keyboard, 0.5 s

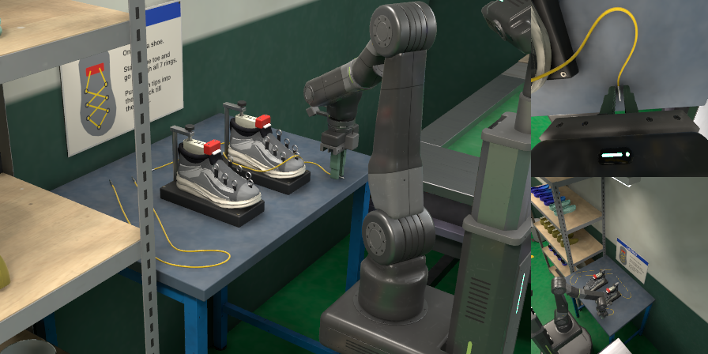R 204 846 1786, 0 100 0, 57 0 82, 14. Base. Camera 859, 1 44 90, 100 -3 0

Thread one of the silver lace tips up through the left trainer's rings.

> a13 f2 w9
